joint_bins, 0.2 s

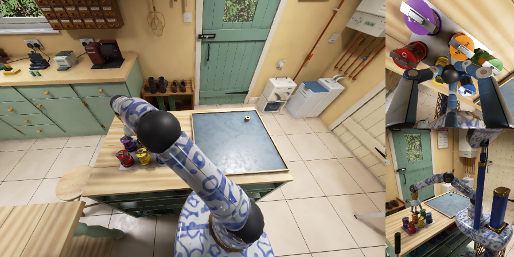R joints -56 43 -18 75 13 64 122, 455 394 145, 1 -1 -100, 8 -100 1, 29, tips 0 -22 145, 23 5 146, -14 16 145. Torso joints 583. Base. Head -4 50. Camera 17 145 743, 64 -5 -76, -8 -100 0

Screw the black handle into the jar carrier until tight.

128 128 128 128 128 128 128 56 128 123 130 133 129 130 124 131 130 128 128 128 128 128 128
